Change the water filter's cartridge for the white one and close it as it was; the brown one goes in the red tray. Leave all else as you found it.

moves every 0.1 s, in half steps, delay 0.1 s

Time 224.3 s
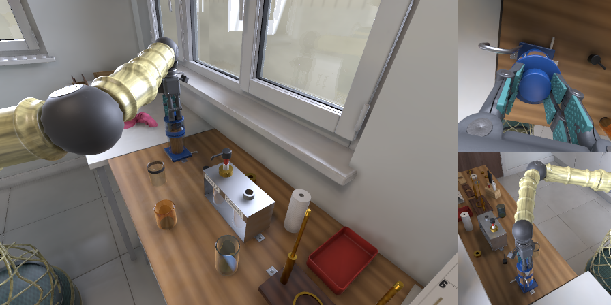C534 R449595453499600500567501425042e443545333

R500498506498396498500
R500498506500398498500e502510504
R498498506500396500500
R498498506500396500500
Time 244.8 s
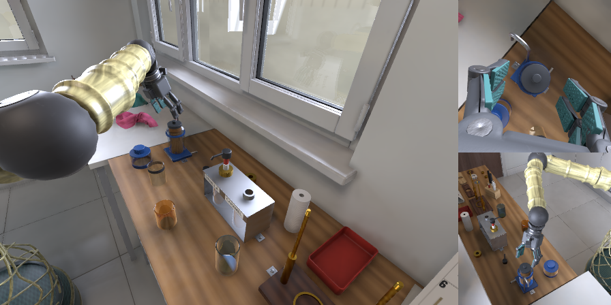C534 R447590451520592533585500447081e443540312

hold
hold
hold
hold
R498502502
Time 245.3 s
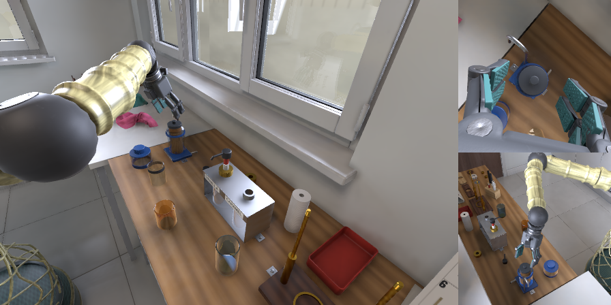C534 R447590451521592534585500447081e443540311

hold
hold
hold
R507514511
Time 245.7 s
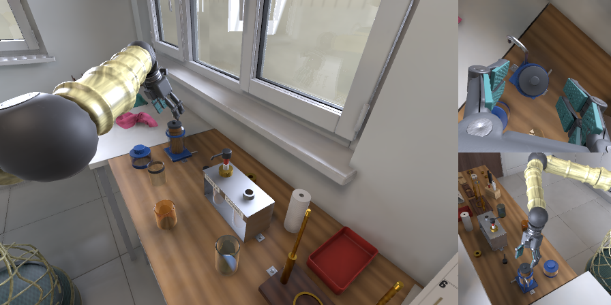C534 R447590451521592534585500447081e443540312

R514530521
R514542521
R509540515
R504530506
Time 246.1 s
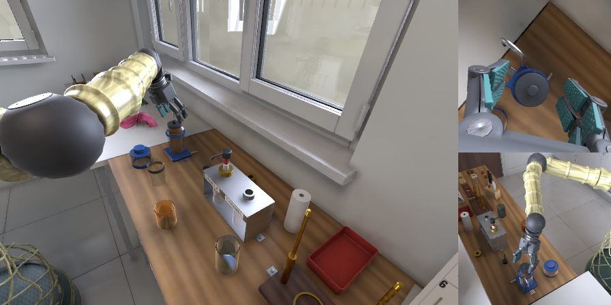C534 R450598455521592533585500447081e443542315

R500520502
R498514502
R498508502500500500468
R498504500
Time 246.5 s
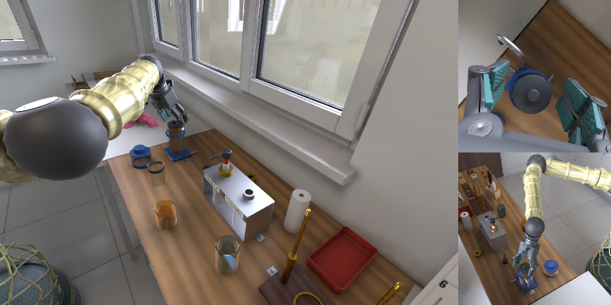C534 R450602456521592533585500447079e444543316

R498502500
hold
hold
R500472500
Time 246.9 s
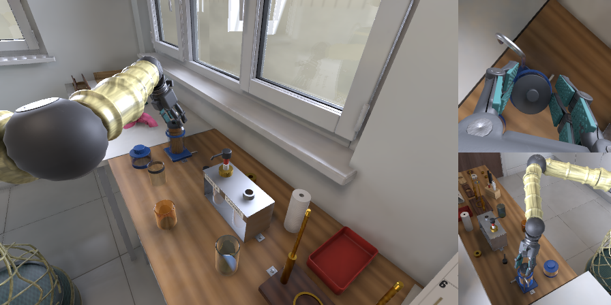C534 R450602456521592533585500447058e444543316

R504440500500502500500
R518412495500506500500
R541412489500512498500e495478492
R572462479500520500500
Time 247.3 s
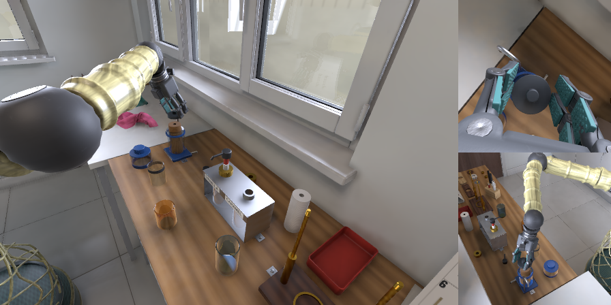C534 R454586454522592533582500443058e443538315

R596526473500526500500
R602568474500526500500
R596582473500524498500
R588588474500524498500
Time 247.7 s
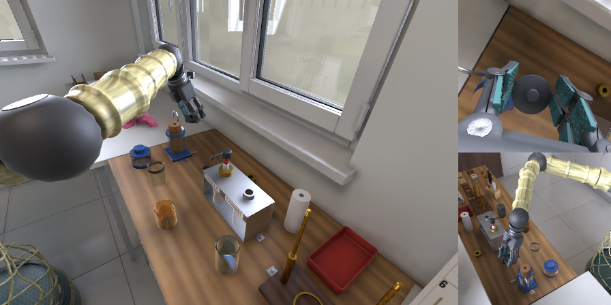C534 R476597449527592528571500429058e444543313

R582594476500522498500
R570604479500518498500e508542501
R553614484500514498500e508544505
R533612490500510498500e507544511
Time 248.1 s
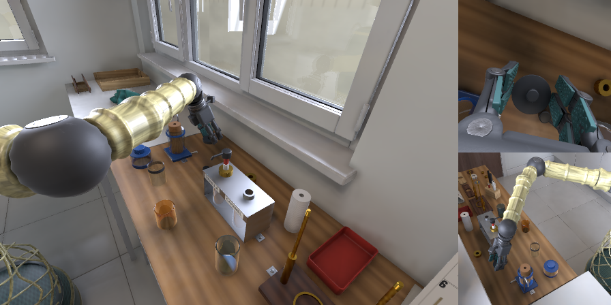C534 R491619444531592524560500420058e445551314

R516600495
R504572498
R500546500
R498524500502502500500
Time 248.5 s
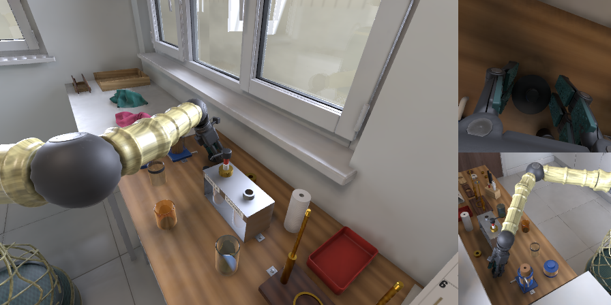C534 R494636443532592523558500419058e446557316

R498514500
R498506500500500500500
R498502500
hold
hold
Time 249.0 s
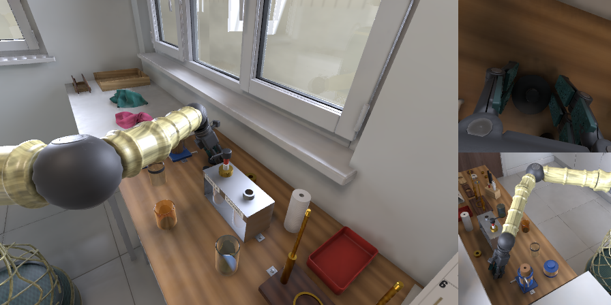C534 R493638443533592523558500418058e446558316

R498500500500500500522
hold
hold
hold
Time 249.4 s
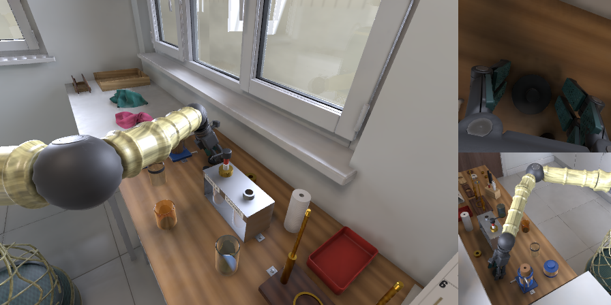C534 R493638443532592523558500418080e446558315

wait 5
R500496500
hold
hold
hold
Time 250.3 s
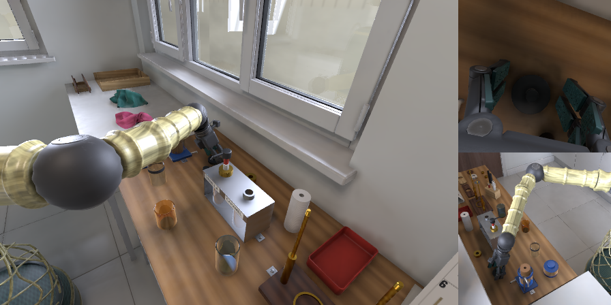C534 R493637443532592523558500418080e446557315

R498474500
R498444500
R496412502
R492394503500498500497
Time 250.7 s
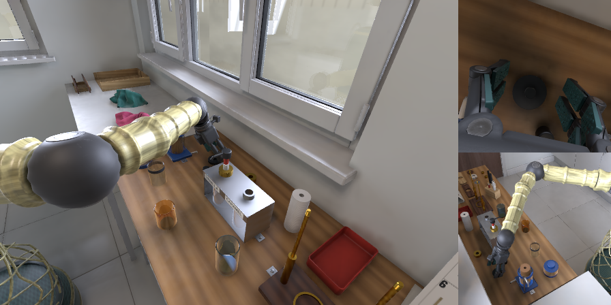C534 R493627443532592523558500418080e446554314

R475388508500494500500
R457396511500490500500
R435408517500484498500e494472494
R418420524500480498500e496480500
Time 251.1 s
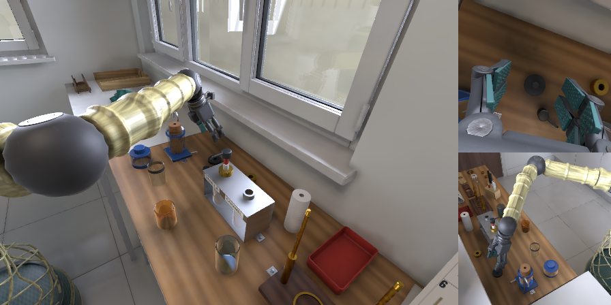C534 R484604445531591526564500423077e444546312

R410428527500476500500
R406432527500474500500
R402436527500474500500
R404448527500476500500
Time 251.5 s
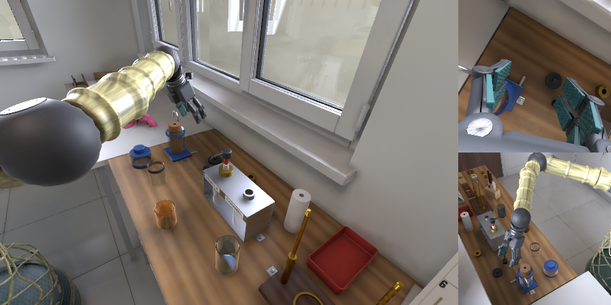C534 R465589451527591532577500436077e443540312

R414494526500478500500
R432546521500482500500
R461574511
R486576503502496502500
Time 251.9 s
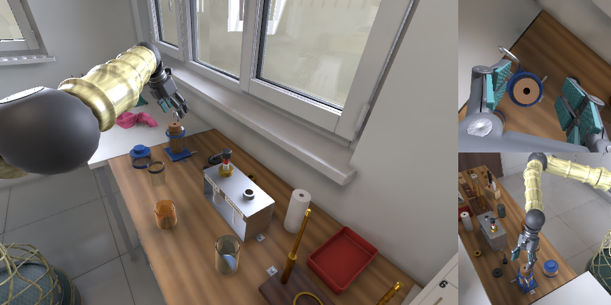C534 R450595455523591535584499446077e443541315

R496558500e506528498
R500536500e504520500
R500520500500500500500e502510500
R500512500500500500460
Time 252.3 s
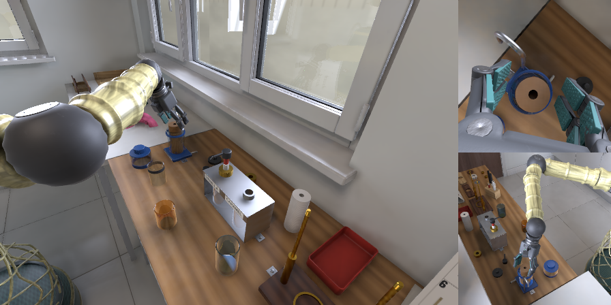C534 R450604455522591536585500447077e444545314

R498506500500500500460
R500504500500500500460
R500502500500500500460
R498502500500500500490
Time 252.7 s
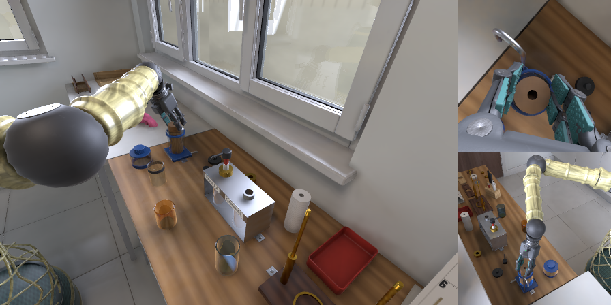C534 R450605455522591536585501447046e444545314

R498502500500500500490
R498502500498500500490
hold
hold
R500502500500500500500
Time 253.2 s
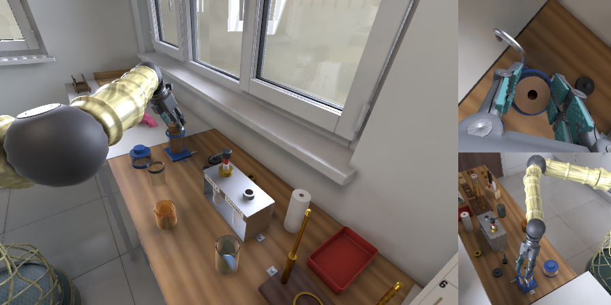C534 R450605455522591536585500447047e444545314

hold
hold
hold
R498474502
R500442502
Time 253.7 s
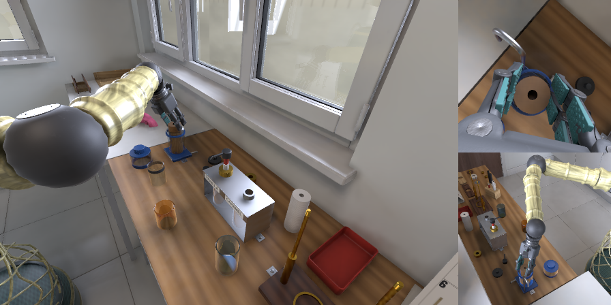C534 R450605455522591536585501447047e444544314

R498406500
R498382500
R502374498500502500500e490460501
R511382491500504500500e490466497
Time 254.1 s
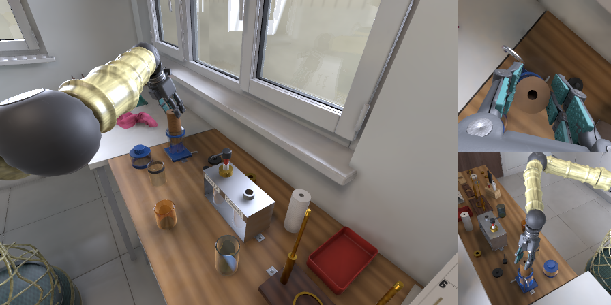C534 R450584455522591536585501447047e442536314

R541420463500514498500e494482475
R571458433500524498500e498500452
R590488418500528500500
R593500415500528500500
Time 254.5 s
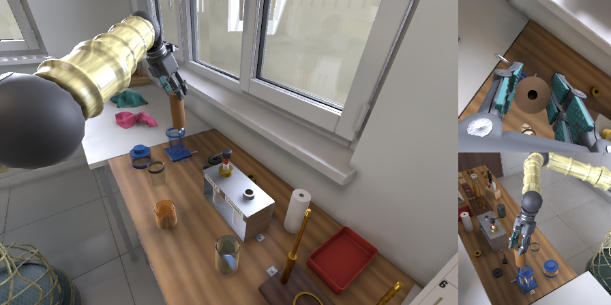C534 R461569445527591533577500437047e441535305

R590502416500530500500
R588498416500530500500
R588500416498530500500
R592502417498530498500e497522458
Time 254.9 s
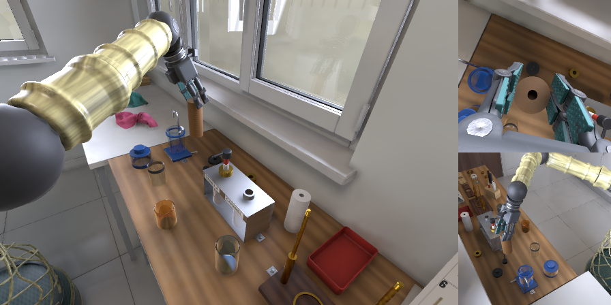C534 R481570426532591527562501422047e440539293

R592502417500530498500
R590502416500530498500
R588500416500530500500
R590498416498530500500
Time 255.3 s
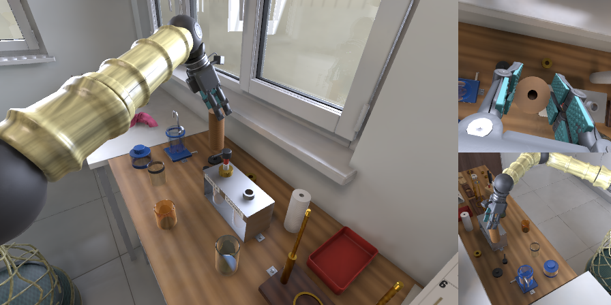C534 R501570408538591519543501410047e439543285

R590498416498530498500
R590500416500530498500
R591500414500530498500
R590500416498530498500e500512494
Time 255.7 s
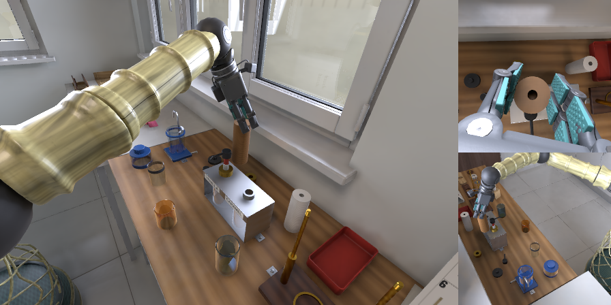C534 R521571389541591510522501402047e438544281

R590498418498530498500
R590500418500530498500
R588496418500530498500
R588496418498530498500
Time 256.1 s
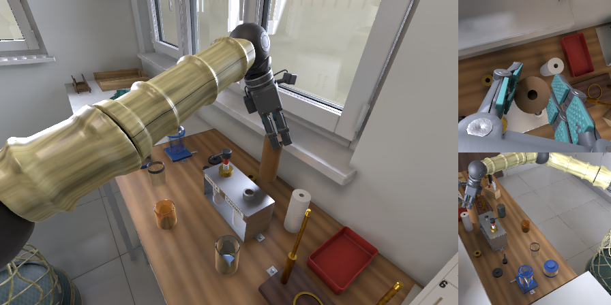C534 R542572370541591500499501400047e439545282

R586496420498528498500
R584494422498528498500
R584494420498530496500
R582496424498530496500
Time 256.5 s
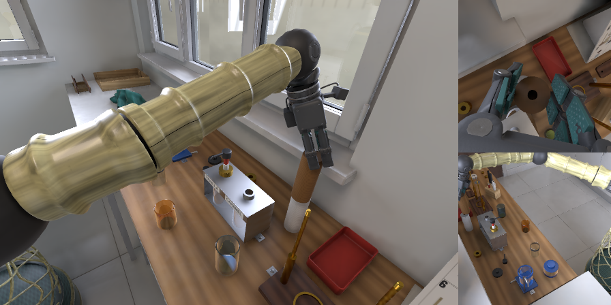C534 R562572351540591491478500402047e441542290

R575512431498528496500
R567528439498524496500
R548556453496518498500
R526580470498512498500
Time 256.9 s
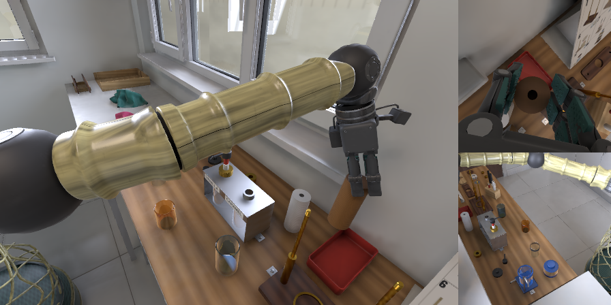C534 R580579334537591484459500409047e443543304

R509582487498508496500
R496564496
R488534505
hold
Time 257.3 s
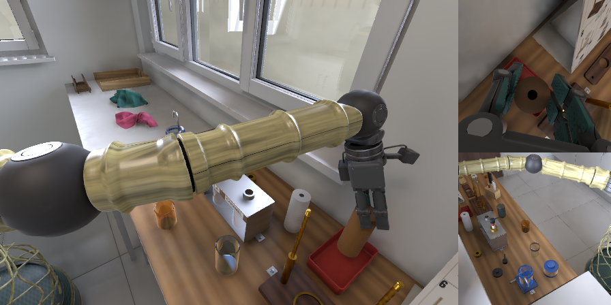C534 R584596330538590481454500411047e444549302

hold
hold
hold
R485498509500498502500
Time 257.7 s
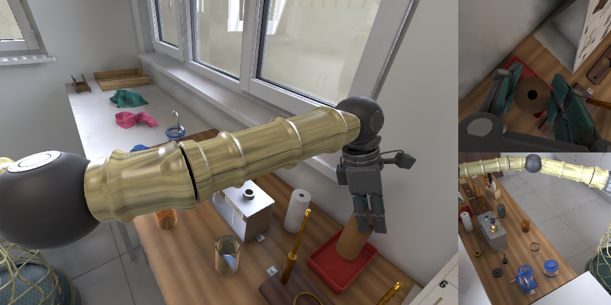C534 R584596330538590481454501411047e444548301

R487508513
R491526515
R493538516
R491544517
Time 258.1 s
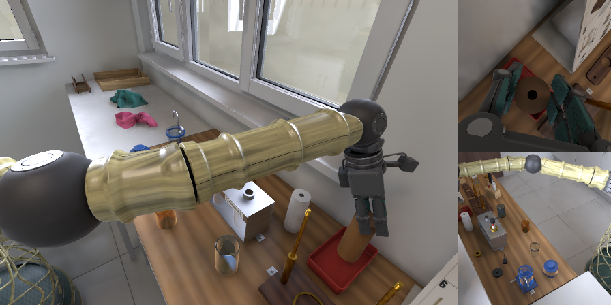C534 R585599329538591481453501412047e444550304

R487540515
R483530515
R483518515
R483512515
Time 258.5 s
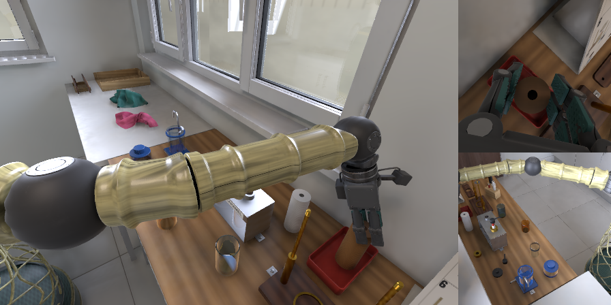C534 R586606329538590481454500411047e445553303

R481508517
hold
hold
hold
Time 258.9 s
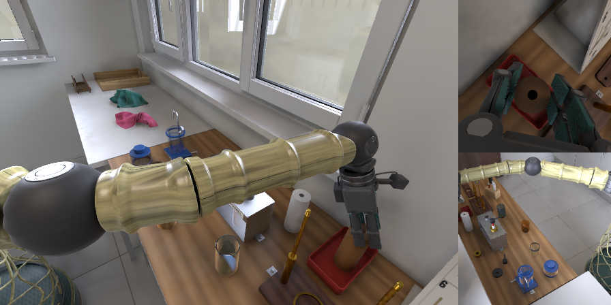C534 R586608329538591481453500411047e445553302

hold
R483502517
R481506517
R481508517
R483510517
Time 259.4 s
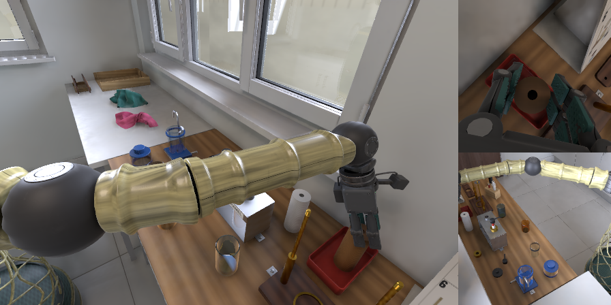C534 R585608329538590481453501412047e445554301

R475472516498500498500
hold
hold
R492504501
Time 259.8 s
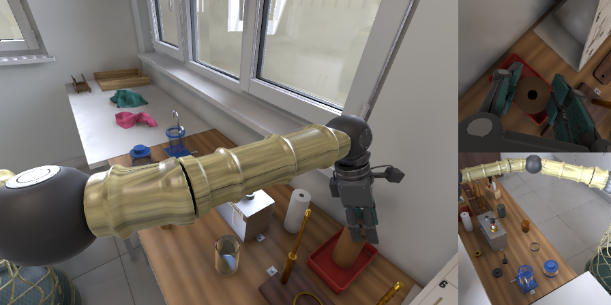C534 R583604331539590480454501411047e444552299

hold
hold
R492498499500500500533
R492498501
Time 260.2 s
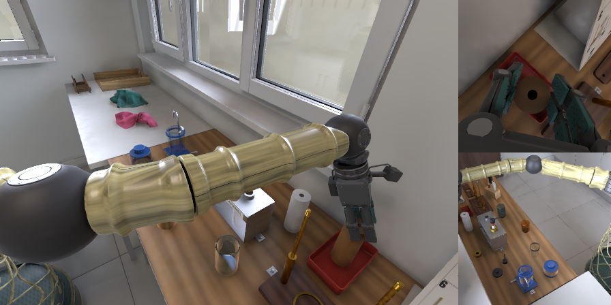C534 R583605331539590480453501412047e444552299

hold
hold
hold
R490500501
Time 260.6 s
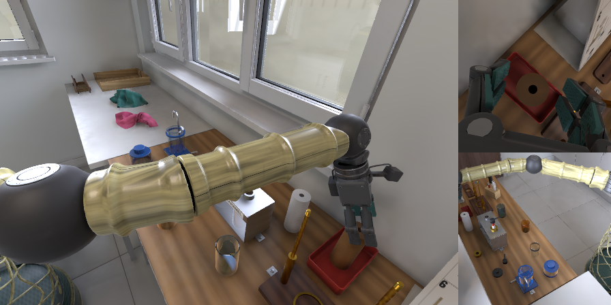C534 R583604331539590480453501412080e444552299

hold
hold
hold
hold
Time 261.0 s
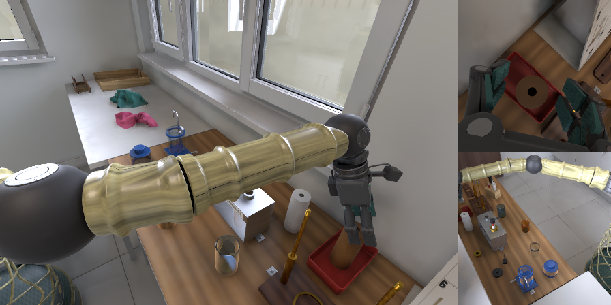C534 R583604331539590480453501412080e444552298

hold
hold
hold
hold
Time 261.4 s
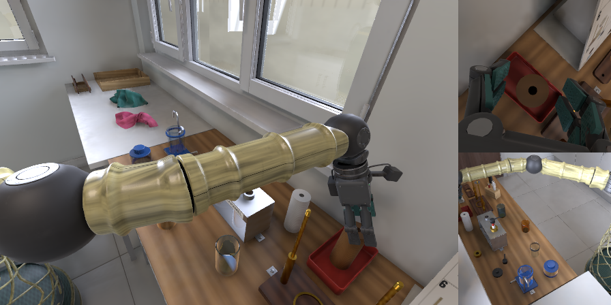C534 R583604331539590480453501412080e444552299

hold
hold
R490476503500498502500
R483456509500494500500
R464462525500484500500
